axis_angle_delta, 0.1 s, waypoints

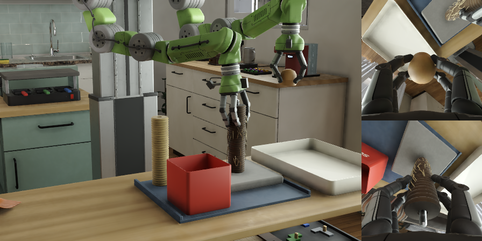R 589 83 206, 13 7 -99, -48 87 0, 39, tips 18 -27 146, 18 27 147, -18 30 147, -18 -29 147. L 590 294 327, 0 0 -100, -71 -70 0, 33, tips 19 24 145, 18 -24 145, -18 -24 145, -18 26 146. Base. Camera 1865 -860 556, -85 49 -22, 50 87 -1

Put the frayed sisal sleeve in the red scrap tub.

right position: 0.0 0.0 0.4; rotation: 0.00 -0.08 -1.00 0.8; gripper: 2.1; thumb: 0.0 1.2 -0.3; index: 0.0 -1.6 -0.4; middle: 0.0 -1.8 -0.5; ring: 0.0 1.6 -0.4
left position: 0.0 0.0 0.0; rotation: 0.01 -0.14 -0.99 0.5; gripper: 1.9; thumb: -0.1 -2.8 -1.2; index: 0.4 4.1 -2.3; middle: 0.4 4.1 -2.2; ring: 0.4 -4.3 -2.3
